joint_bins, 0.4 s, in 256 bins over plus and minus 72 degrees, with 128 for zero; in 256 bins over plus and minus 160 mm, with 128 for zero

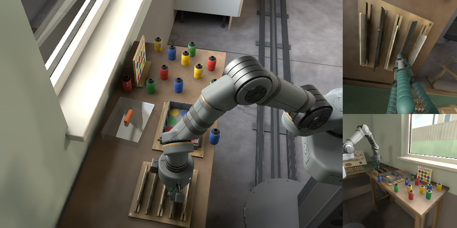R joints -27 -2 45 101 -10 39 49, 538 266 48, 1 1 -100, -50 -87 -1, 7. Torso joints 740. Base. Camera 473 742 1046, 11 -63 -77, -98 -19 1

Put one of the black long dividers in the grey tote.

132 128 112 132 124 143 119 0 128 128 128 128
